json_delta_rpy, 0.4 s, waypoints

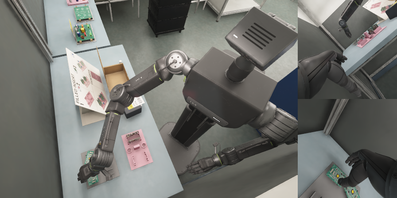R 631 -244 962, 0 0 -100, 92 -40 0, 47, tips 13 9 104, 18 69 105, 4 69 105, -10 69 102, -23 71 92. L 242 130 904, 37 -28 -88, -75 47 -47, 81, tips 13 10 103, 18 -89 104, 3 -90 105, -11 -90 102, -24 -88 86. Base. Camera 539 -29 1839, -43 -28 -86, -64 77 7

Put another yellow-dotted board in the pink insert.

{"right": {"position": {"x": 6.7, "y": -3.9, "z": -81.2}, "rotation": {"roll": -0.4, "pitch": 0.2, "yaw": -5.4}, "index": {"index_x": 0.0, "index_y": 0.0, "index_z": -0.4}, "ring": {"ring_x": 0.0, "ring_y": 0.1, "ring_z": 0.0}, "little": {"little_x": 0.0, "little_y": -0.2, "little_z": 0.1}}, "left": {"position": {"x": 0.0, "y": 0.1, "z": -0.1}}}
